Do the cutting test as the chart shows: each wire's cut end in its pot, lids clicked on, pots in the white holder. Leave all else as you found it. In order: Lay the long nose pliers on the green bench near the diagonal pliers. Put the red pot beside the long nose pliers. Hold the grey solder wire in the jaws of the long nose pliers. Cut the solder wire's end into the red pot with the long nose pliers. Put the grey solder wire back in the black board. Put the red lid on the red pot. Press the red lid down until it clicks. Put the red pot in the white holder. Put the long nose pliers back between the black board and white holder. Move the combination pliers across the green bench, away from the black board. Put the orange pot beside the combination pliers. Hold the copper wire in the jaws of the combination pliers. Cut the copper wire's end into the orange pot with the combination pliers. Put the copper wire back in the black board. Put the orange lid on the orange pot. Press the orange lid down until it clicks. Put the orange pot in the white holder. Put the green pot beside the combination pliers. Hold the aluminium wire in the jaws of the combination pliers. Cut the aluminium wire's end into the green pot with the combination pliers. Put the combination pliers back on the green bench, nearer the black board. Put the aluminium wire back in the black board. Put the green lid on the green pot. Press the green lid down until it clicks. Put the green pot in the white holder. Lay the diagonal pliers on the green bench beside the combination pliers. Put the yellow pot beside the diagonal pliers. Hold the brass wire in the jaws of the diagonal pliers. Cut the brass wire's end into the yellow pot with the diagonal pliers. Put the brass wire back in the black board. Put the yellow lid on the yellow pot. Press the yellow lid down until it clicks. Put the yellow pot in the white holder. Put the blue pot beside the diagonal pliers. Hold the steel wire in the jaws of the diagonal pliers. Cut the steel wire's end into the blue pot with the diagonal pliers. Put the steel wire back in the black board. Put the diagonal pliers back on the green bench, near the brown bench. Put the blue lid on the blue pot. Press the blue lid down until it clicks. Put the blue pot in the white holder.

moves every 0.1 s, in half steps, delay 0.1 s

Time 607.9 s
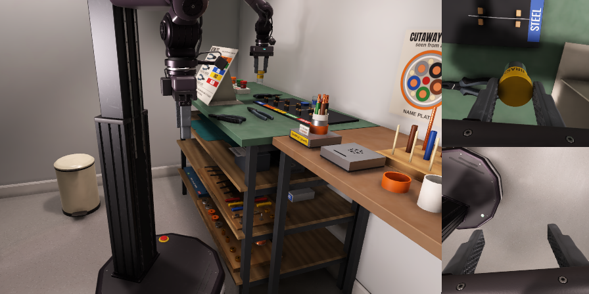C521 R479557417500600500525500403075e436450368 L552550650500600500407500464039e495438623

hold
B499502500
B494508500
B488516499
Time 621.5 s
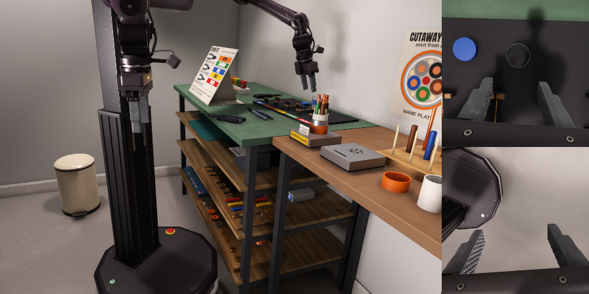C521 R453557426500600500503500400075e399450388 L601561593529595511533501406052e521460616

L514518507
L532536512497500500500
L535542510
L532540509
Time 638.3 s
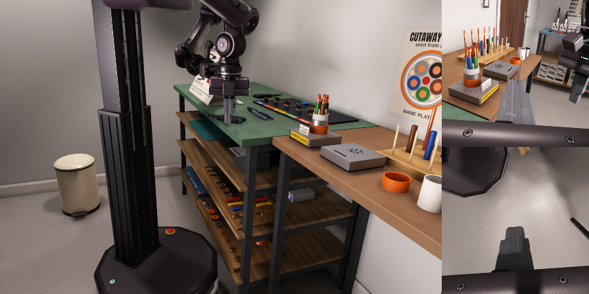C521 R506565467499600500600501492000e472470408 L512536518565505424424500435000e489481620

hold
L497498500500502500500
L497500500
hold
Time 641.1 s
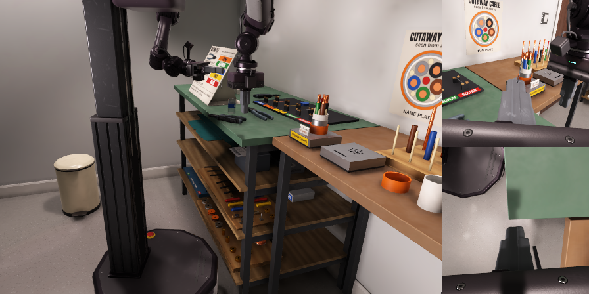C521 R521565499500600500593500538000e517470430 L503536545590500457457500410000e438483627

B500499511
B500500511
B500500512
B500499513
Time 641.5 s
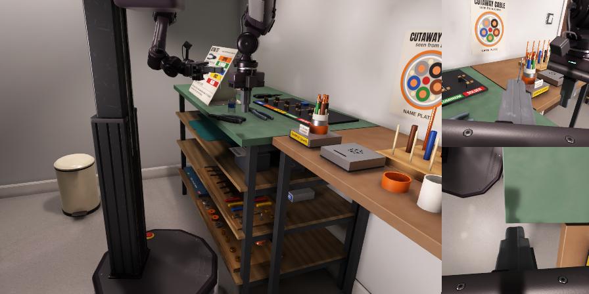C521 R521565501500600500591500541000e520470432 L502536546592500460460500408000e434483627

B500499514
B501499514
B501499515
B500499515
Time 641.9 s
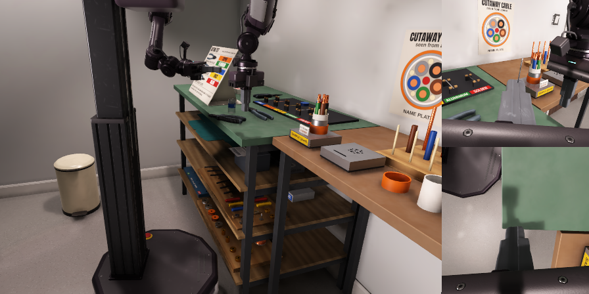C521 R522565505500600500590500545000e523470435 L501536549593500464464500407000e430483626

B500499516
B500498516
B500498517
B501499517
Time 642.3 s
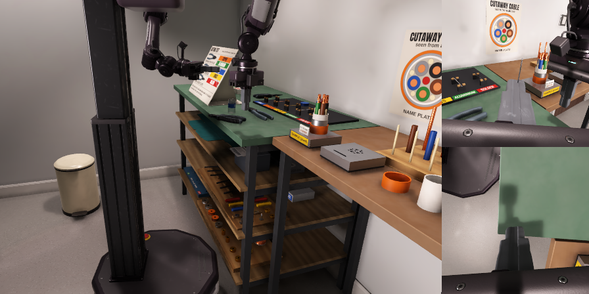C521 R522565509500600500587500549000e527470439 L499536552595500469469500405000e424483625

B501499517
B500499517
B500499518
B501499518
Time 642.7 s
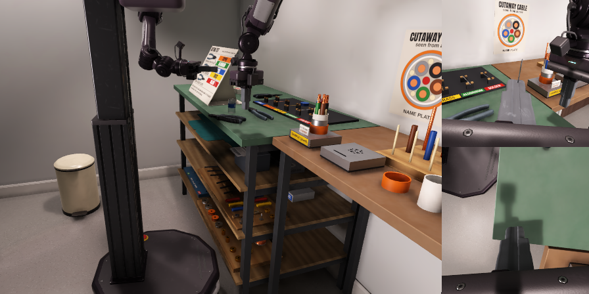C521 R522565513500600500584500554000e531470443 L497536554597500474474500403000e418483624

B501498517
B500498517
B500499518
B500499518
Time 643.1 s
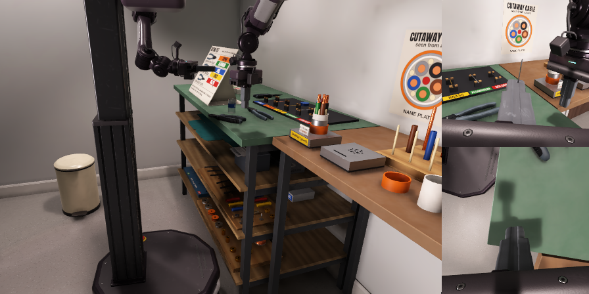C521 R522565517500600500581500558000e534470448 L494536557598500479479500402000e412483622

B500499517
B501499517
B501499516
B500499516
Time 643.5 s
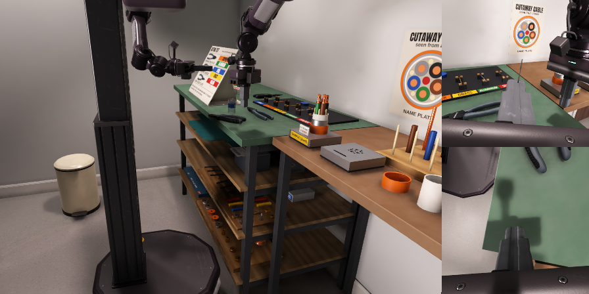C521 R522565521500600500578500562000e538470453 L492536559599500485485500401000e407483620

B500499516
B500499515
B500498515
B501499514
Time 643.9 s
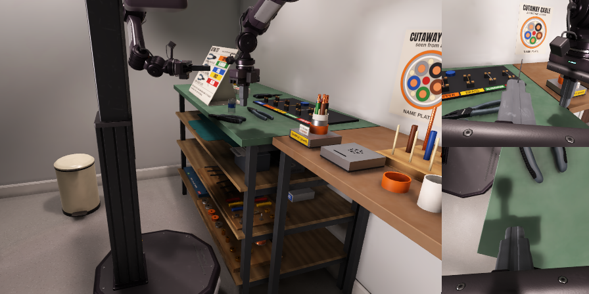C521 R521565524500600500575500566000e541470458 L490536562599500489489500401000e401483618

B501499514
B500499513
B500499512
B500499511
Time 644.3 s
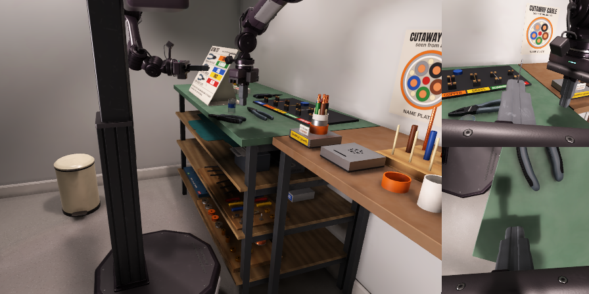C521 R521565527500600500572500569000e543470462 L488536563600500493493500400000e397483616

B500499510
B500499510
B501500509
B501500508
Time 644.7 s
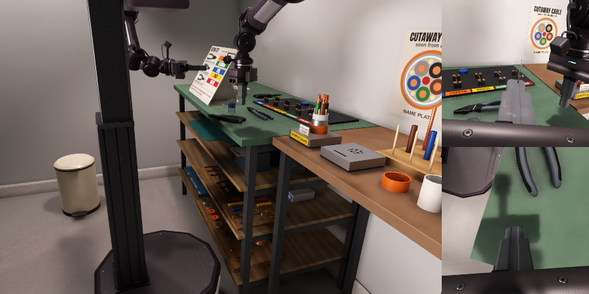C521 R520565530500600500570500571000e545470465 L486536564600500497497500400000e394483614

B500500506
B500499506
B500499505
B500500504
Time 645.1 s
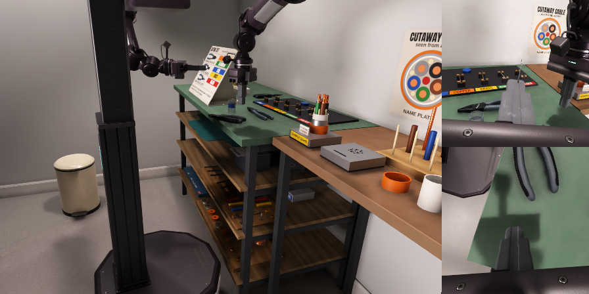C521 R520565531500600500569500573000e546470467 L485536565600500499499500400000e392483613

B500500503
hold
B500500501
B500500507
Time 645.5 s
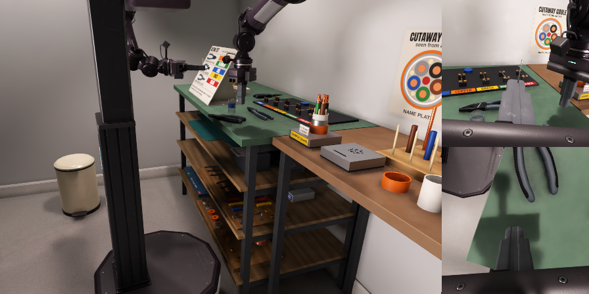C521 R520565532500600500568500573000e546470468 L485536566600500499499500400000e391483613

B500498522
B501497540
B501496552
B502496557
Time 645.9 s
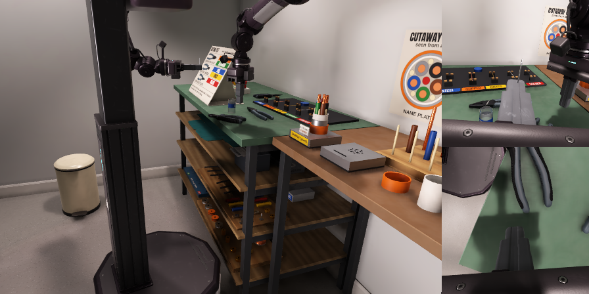C521 R518565538500600500561500579000e549470474 L480536569600500508508500400000e384483609

B502496553
B501497541
B500498524
hold
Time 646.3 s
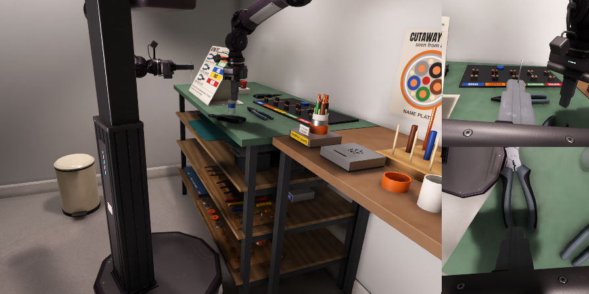C521 R514565548500600500549500587000e554470491 L472536573597500522522500403000e370483598

hold
hold
hold
hold
hold
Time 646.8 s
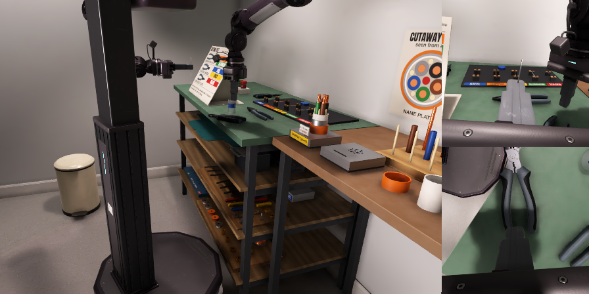C521 R514565548500600500549500587000e554470492 L472536573597500523523500403000e369483597

L499526498
L497556500
L497576500
L497586500500498500500
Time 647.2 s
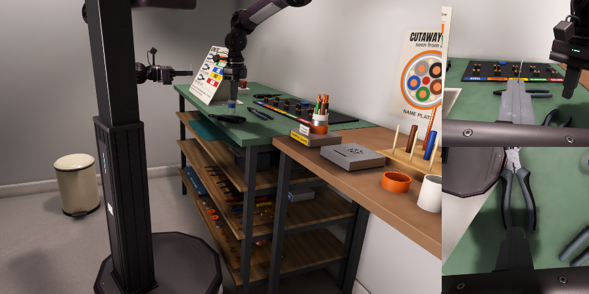C521 R514565548500600500549500587000e554470492 L471544573597500523523500403000e370486594

L497590500
L497588500
L497576500501498502500
L498558501
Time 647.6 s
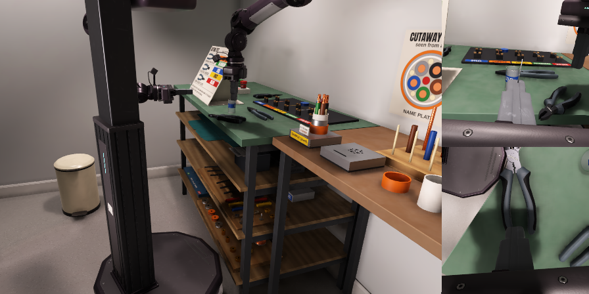C521 R514565548500600500549500587000e554470492 L471564574597500524524500403000e374497583

L497532500
hold
hold
L499500498
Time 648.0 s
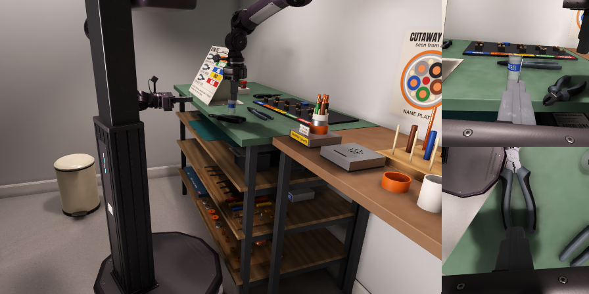C521 R514565548500600500549500587000e554470492 L471569574597500524524500403000e377501577

R500502497
R506524498
R510546497500498500500
R511558498
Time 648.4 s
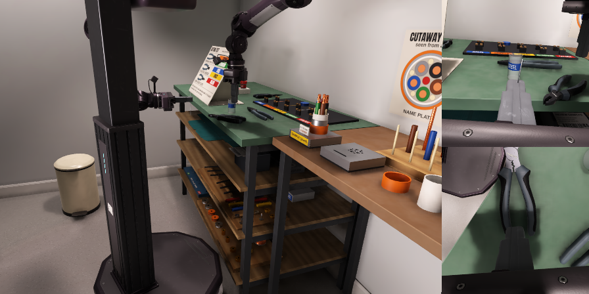C521 R515569548500600500549500587000e554471492 L470570574597500524524500403000e377501577

R510558499500498500500
R506550498
R502540499
R500536497
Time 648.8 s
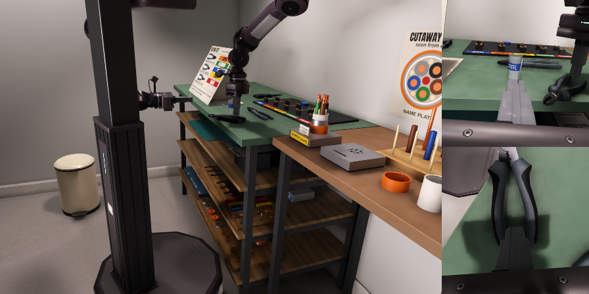C521 R517581548500600499548501588000e551476492 L471570574597500524524500403000e377501577

R500532497
R500518497
hold
R500498500
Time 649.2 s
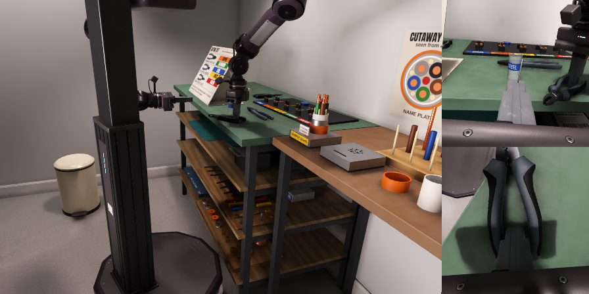C521 R517586548500600500548500588000e549479493 L471570574597500524524500403000e377501577

hold
R499498498500500500528
hold
hold
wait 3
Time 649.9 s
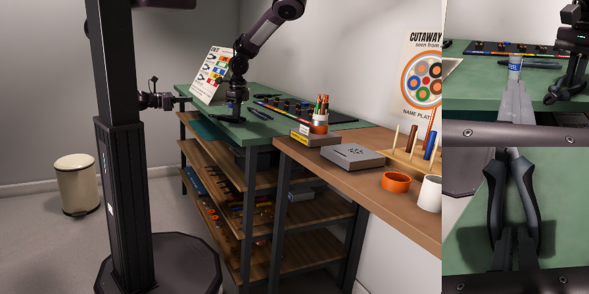C521 R517586548500600499548501588013e549479493 L471570574597500524524500403000e377501577

hold
hold
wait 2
R500476497
R500456497
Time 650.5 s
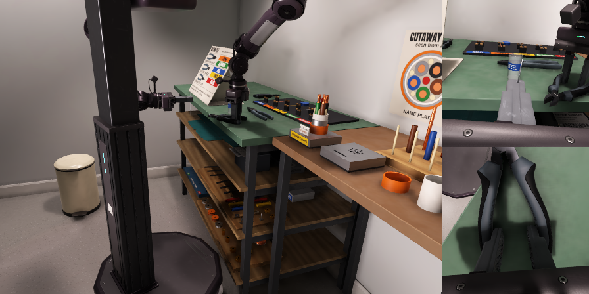C521 R517586548500600499548500588028e549479493 L471570574597500524524500403000e377501577

R500468497
R500490497
hold
hold
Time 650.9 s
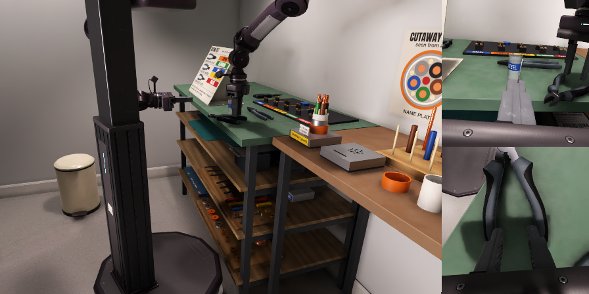C521 R517580548500600500548500588028e551476492 L471570574597500524524500403000e377501577

hold
hold
R489482502508500512540e513488481
R481466506515500527540e523480456
R491456502518500530540
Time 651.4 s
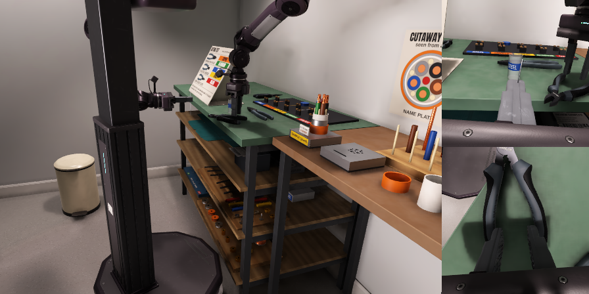C521 R516579549496600502548500588028e552475490 L471570574597500524524500403000e377501577

R499454498516500528540
R500470497510500518540
R500490497502500506540
R498498501500500500533
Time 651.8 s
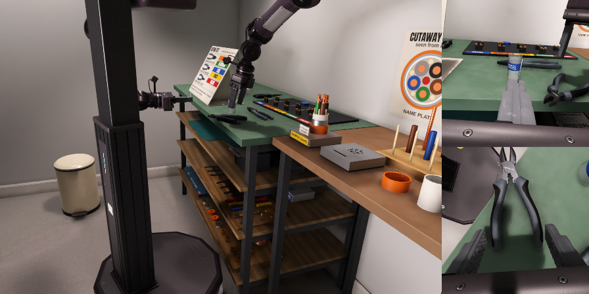C521 R515570549478597512548500588077e556471479 L471570574597500524524500403000e377501577

R498500501
hold
hold
hold
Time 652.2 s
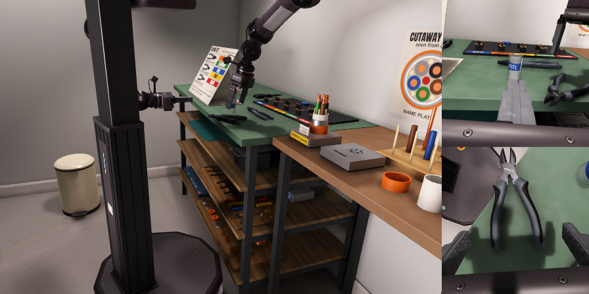C521 R515570549477597512548500588110e556471479 L471570574597500524524500403000e377501577

R515514490505498509500 L519510486
R530528482510498518500 L542522475
R537536476511498519500 L557528465500498500500
R533538477510498518500 L560530462
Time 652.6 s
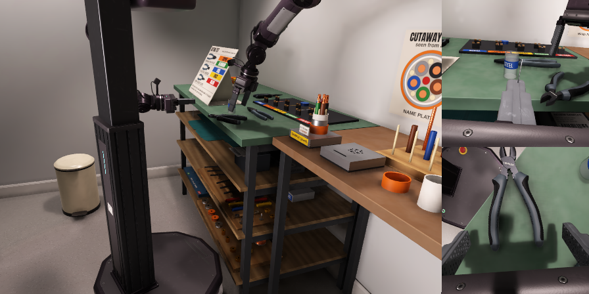C521 R518573548471595515547500588110e557472474 L475572572597500524524500403000e381504574

R523536483506498510500 L552520468e546528474
R509532492502500506500 L539512477e535518486
R502530499 L516506488
R497530500 L503500497
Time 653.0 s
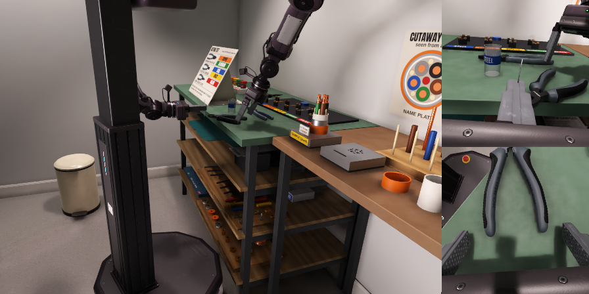C521 R524582544462590519546500589110e555475471 L487577565597500525525500403000e390510568

R496518498 L497498500
hold
hold
hold
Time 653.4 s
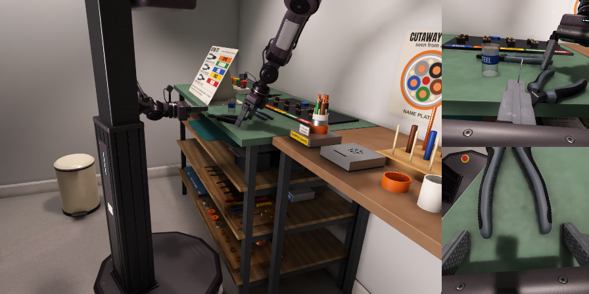C521 R524586544462590519546500589110e554477472 L487577565597500525525500403000e390510568

hold
L497500500
R498498501 L496502501
hold
hold
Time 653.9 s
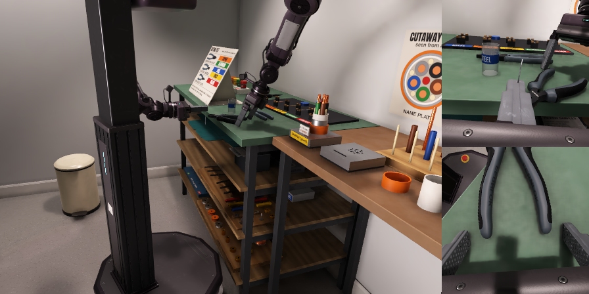C521 R524586544462591519546500589110e554477472 L487577565597500525525500403000e390510568

hold
L513498491499498498500
L530496482
L534496481
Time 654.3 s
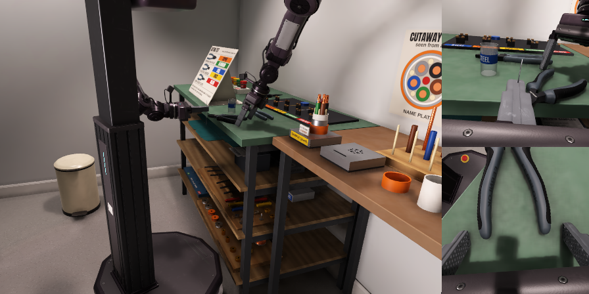C521 R524586545462591519546500589110e554477472 L489577564597500526526499403000e391510567

L528498484
L516498491
L503498497
hold
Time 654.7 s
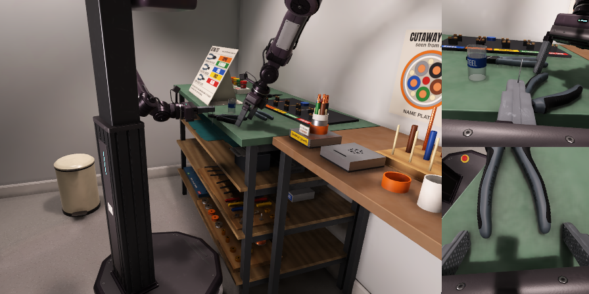C521 R524586544462590519546500589110e554477472 L495577561597500526526499403000e394512565

hold
hold
R499498498500500500491
hold
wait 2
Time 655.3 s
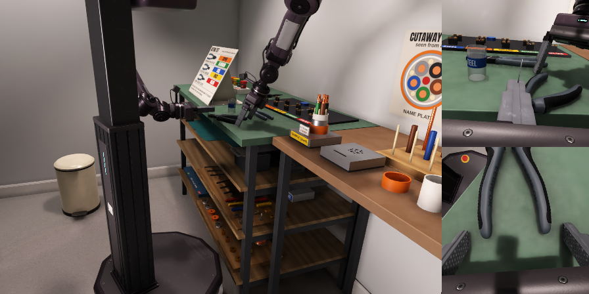C521 R524586544462590519546500589110e554477472 L494577561597500526526499403000e394512565

hold
R497500500502500499491
hold
R499500498500500500491
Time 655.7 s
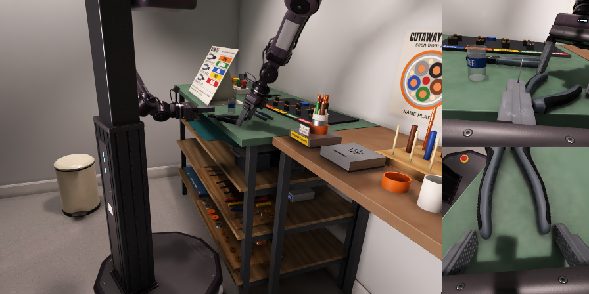C521 R524586545462591520546500589092e554477472 L494577561597500526526499403000e394512565

hold
R499498498500500500491
R497498500
R497498500500500500491
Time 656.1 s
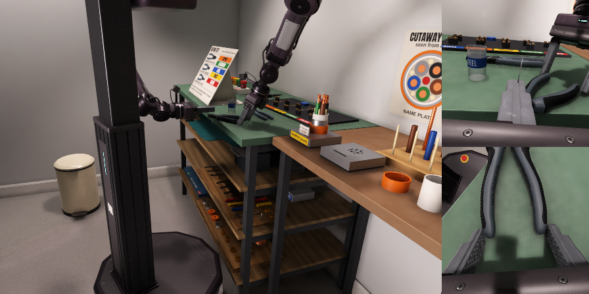C521 R524586544462590520546500589074e554477472 L494577561597500526526499403000e394512565

hold
R497498500500500500491
hold
R498498501500500500491
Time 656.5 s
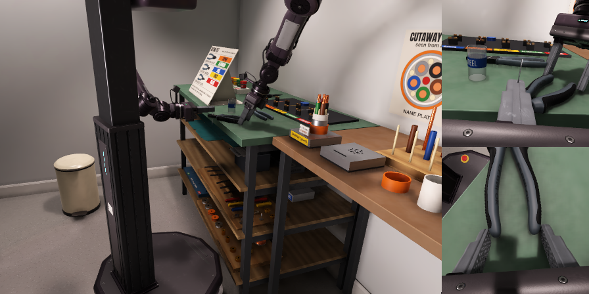C521 R524586544462590519546500589059e554477472 L494577561597500526526499403000e394512565

hold
hold
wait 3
R497474500 L499474498
R497446500 L499446498
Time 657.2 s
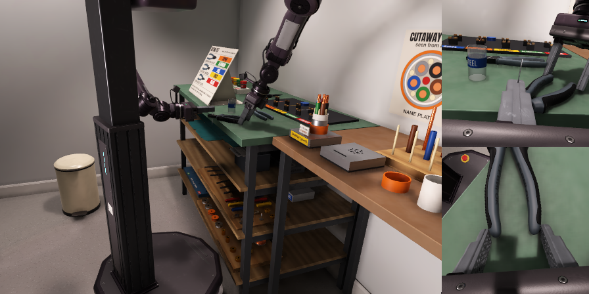C521 R524586545462591519546500589059e554477472 L494577561597500526526499403000e394512565

R497430500 L499432498
R497426500 L497428500
R501426504500500500500e515462487 L501426502e478480548
R508430509 L507428508
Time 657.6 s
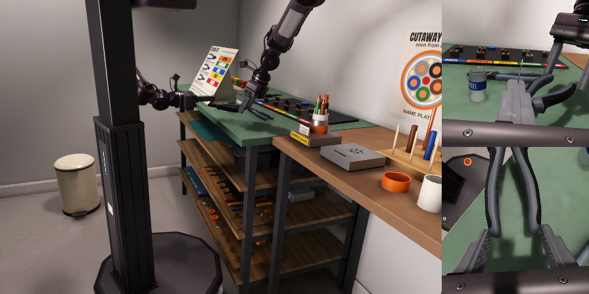C521 R524572545462591519546500589059e557471467 L494563561596500526526499404000e387507574

R521442524 L521442524
R534458539 L534458539
R542476548 L543476550
R544490554 L547490555
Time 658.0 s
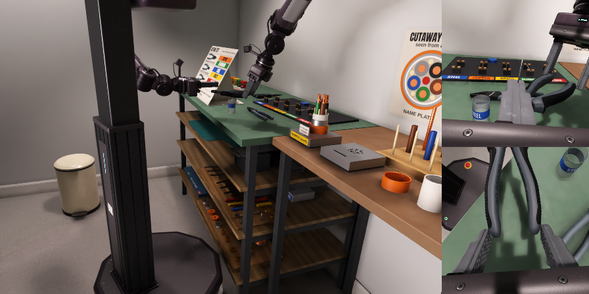C521 R528560550462591519545500589059e559465469 L499551566597501526526499403000e385504583

R545498556 L545498556
R544498554 L546498553
R543498550 L543498550
R538498544 L538498544e528504521
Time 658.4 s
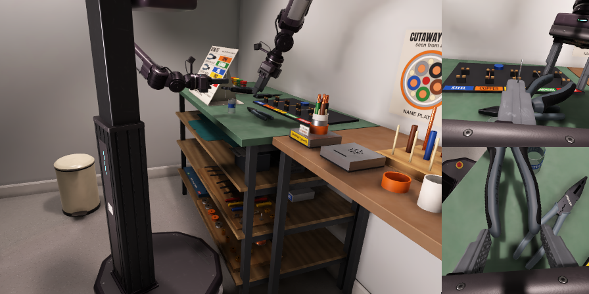C521 R539559562462590519545500589059e559464481 L510550579597500526526499403000e389504588

R522498526 L522498526
hold
R497498497
hold
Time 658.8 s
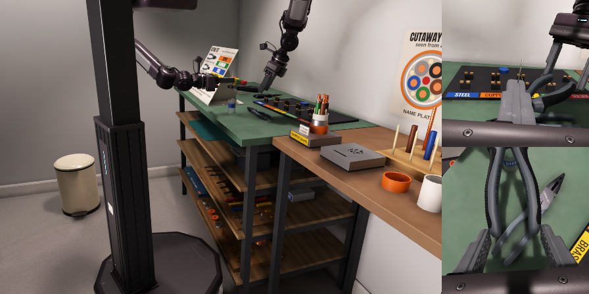C521 R545559569462591519546500589059e557464489 L515550586597500526526499403000e393505591

hold
hold
hold
hold
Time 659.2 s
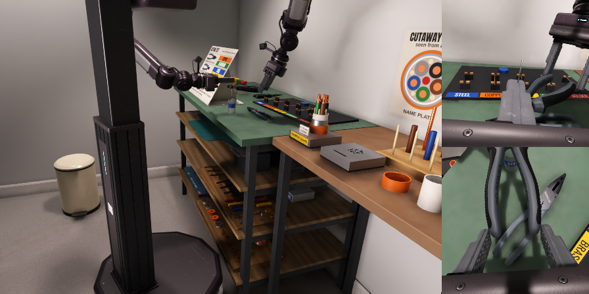C521 R544559568462591519545500589059e557464489 L515550585597500526526500403000e393505591

L499498498
hold
R497508497 L499508498
R499534498 L500534497
